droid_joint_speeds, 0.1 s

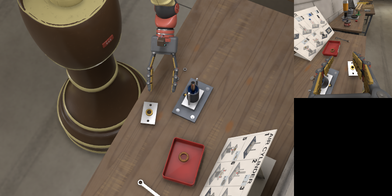R joints -21 7 63 95 -92 51 -17, 528 -44 193, 45 -67 -60, -83 -55 -1, 70. Torso joints 409. Camera 1104 -602 1767, -34 28 -90, 75 66 -8

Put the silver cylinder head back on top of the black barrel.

[0.22, 0.28, 0.44, -0.29, -0.57, 0.02, 0.55, 0.47, 0.000]
